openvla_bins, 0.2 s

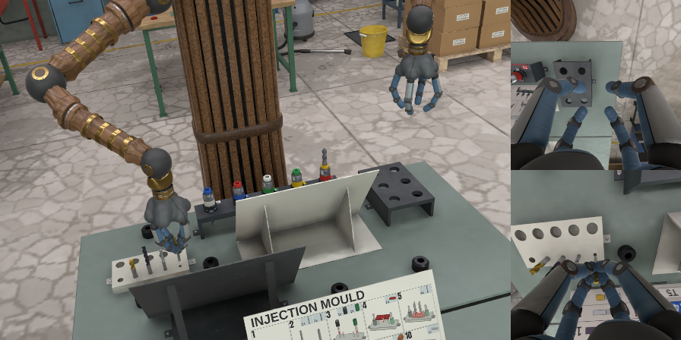R -234 220 1496, 10 84 53, 80 25 -55, 2, tips 0 -9 178, 10 0 179, 0 12 179, -11 0 179. L 524 -215 1677, 10 85 52, 52 -49 69, 58, tips 0 39 179, 39 0 179, 0 -38 179, -39 0 178. Base. Camera 1884, -10 -84 -53

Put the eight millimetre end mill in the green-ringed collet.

142 97 123 128 128 128 0 128 128 128 128 128 128 128 128 128 128 128 128 128 128 128 128 128 128 75 128 128 128 128 128 128 128 128 128 128 128 128 128 128 128
